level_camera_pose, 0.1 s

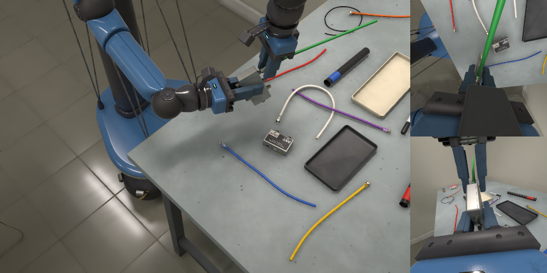R 115 757 667, 95 7 31, 31 -4 -95, 24. L 139 711 677, -9 100 1, 34 4 -94, 21. Base. Camera 932, -1 83 56, 100 1 0
R529689417595507531531496405024 L535678419491600501534504406021 B500500500

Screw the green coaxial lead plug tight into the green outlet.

R529689417595507531531496405001 L535678419491600501534504406000
